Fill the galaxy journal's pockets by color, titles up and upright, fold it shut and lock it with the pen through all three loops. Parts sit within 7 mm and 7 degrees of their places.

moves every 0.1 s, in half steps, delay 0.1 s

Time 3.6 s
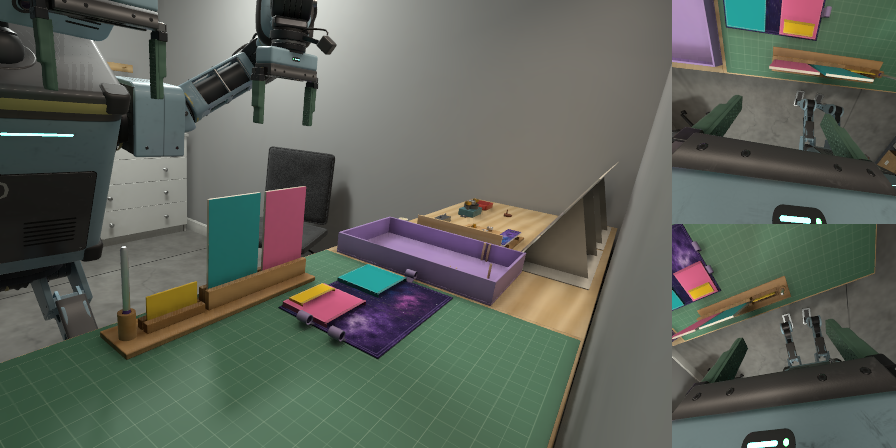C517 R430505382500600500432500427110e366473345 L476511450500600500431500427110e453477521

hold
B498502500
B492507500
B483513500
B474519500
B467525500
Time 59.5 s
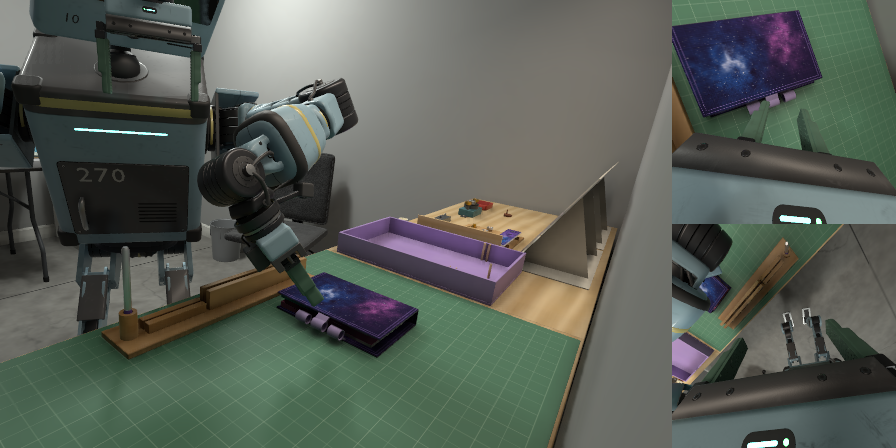C517 R431505411500600500408500461110e357472404 L498571391560580502526483405040e498500455

L482474492491556488500
L478476490489556486500e531496538
L472476492487556486500
L468476493485554487500
L463474491483554487500
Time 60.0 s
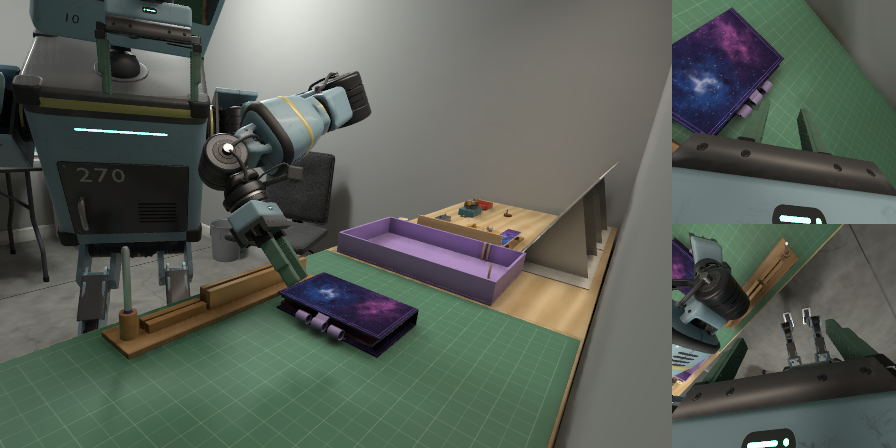C517 R431505411500600500408500461110e357472404 L493565389562571465478473406040e504498463

L458476493481556488500e534518544
L454478495481554486500
L450478496479552486500
L440478498474550485500
L433480500470548484500e514516519
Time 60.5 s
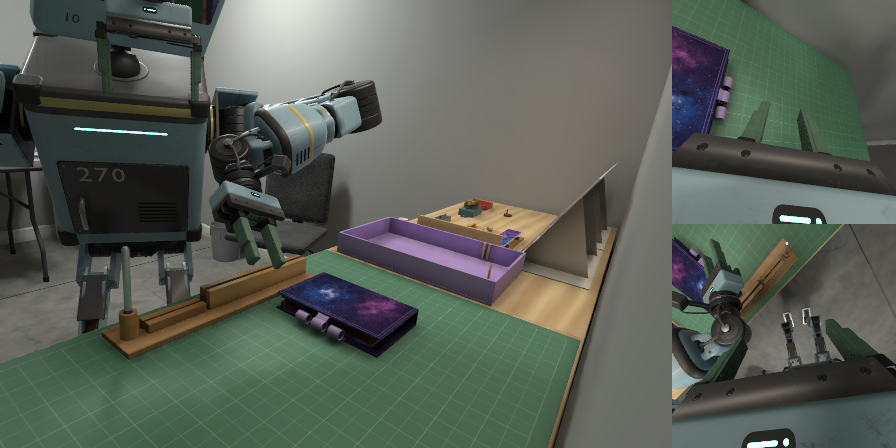C517 R431505411500600500408500461110e357472404 L478557388540550423429463440040e513501475

L427484501467544480500e504524499
L417486503464536473500e501552477
L409490507460526467500e484562442
L406496508459514462500e454560408
L399500507460504457500e432582392
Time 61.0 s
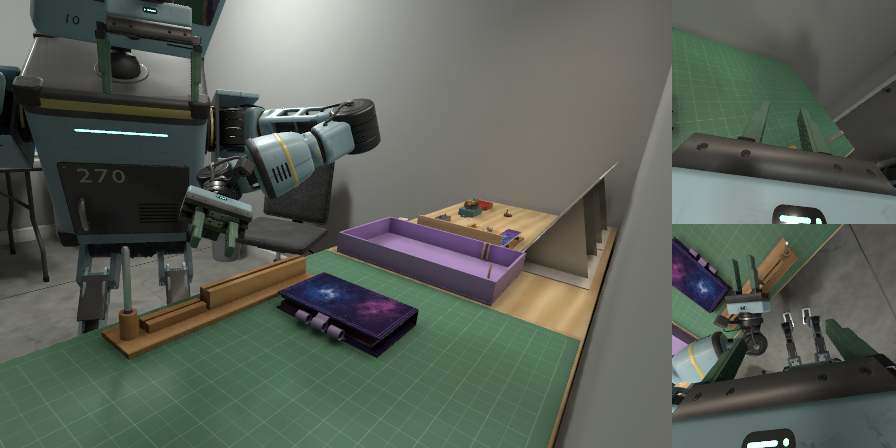C517 R431505412500600500408500461110e357472404 L456554389523512403407473475040e509513464

L391510505468498454500e422616400
L394514502477496458500e421620425
L415516502485498468500e435594452
L443510500492502481500e459558478
L471506500e480528492
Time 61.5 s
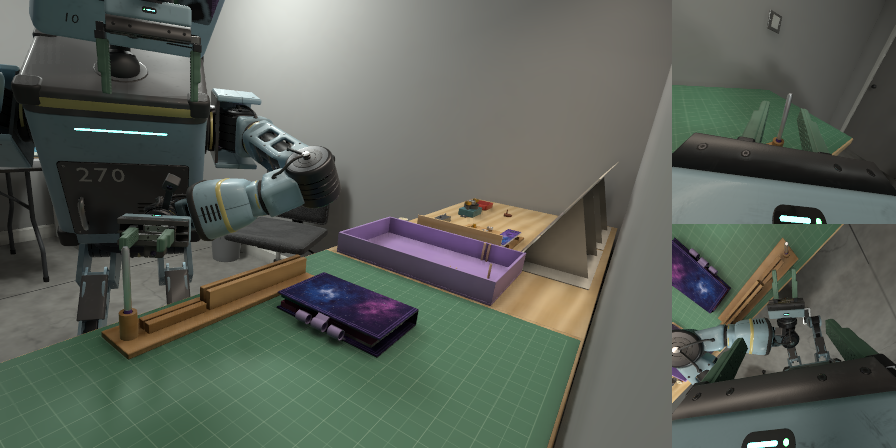C517 R431505411500600500408500461110e357472404 L432557390524487404403499476040e491538447

L492502500e496508499
hold
L500500500500500498500
hold
L500500498500500500500
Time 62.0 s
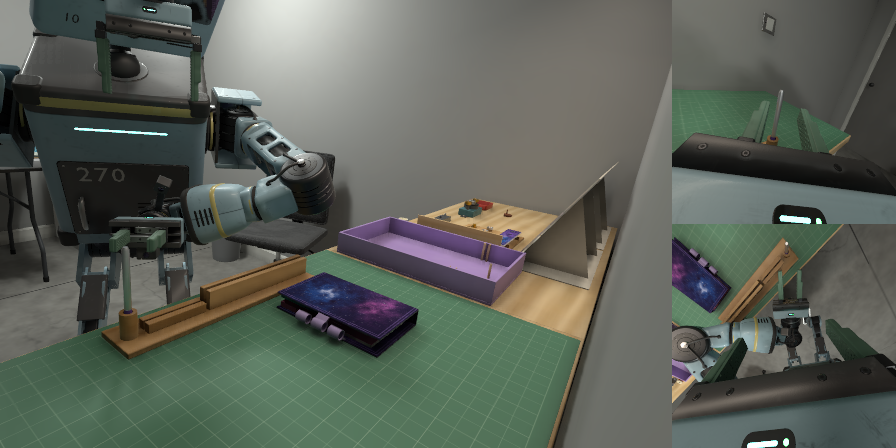C517 R431505411500600500408500461110e357472404 L431557390523486404403500476040e491539447

L501500496
L506498482500500502500e508508509
L513494467498500502500e514514516
L519494453499500504500
L519492447499500504484
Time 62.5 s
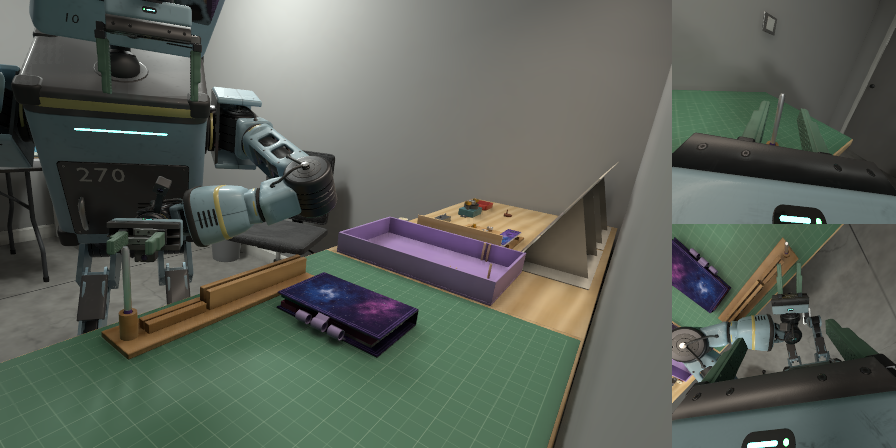C517 R431505411500600500408500461110e357472404 L433557385524486404403499476040e492541448

L513492454
L509494467
L505498485
hold
L500500500
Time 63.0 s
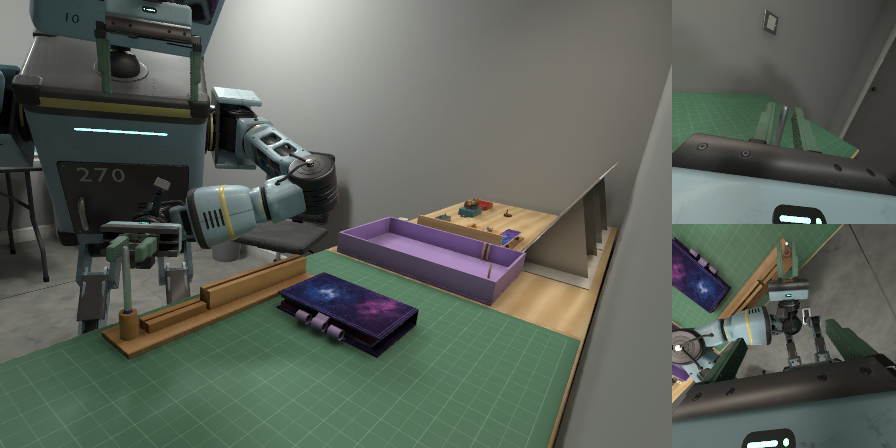C517 R431505411500600500408500461110e357472404 L436555376524486404403497476024e493540449

L500500500500500500476
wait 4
L500500498
hold
hold
L500500500
L500496500e500494498
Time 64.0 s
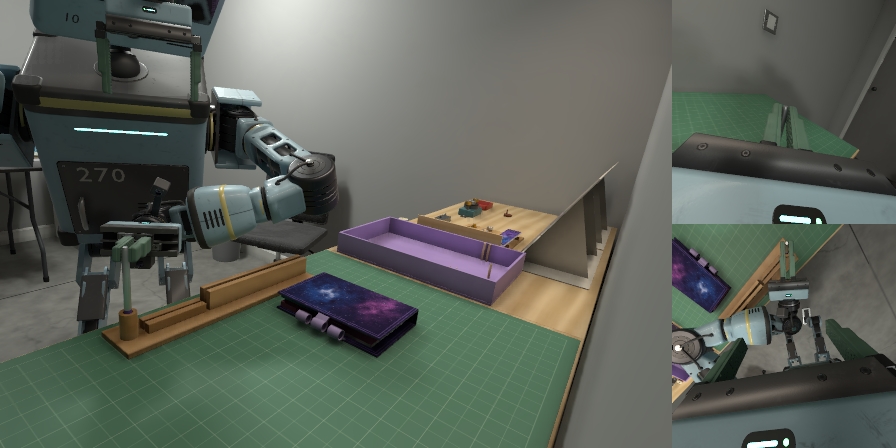C517 R431505411500600500408500461110e357472404 L436555376524486404403497476009e493540449

L500476500e503480497
L500456500e505470497
L502448502e513466501
L511450502502498502500
L531468502509494506500
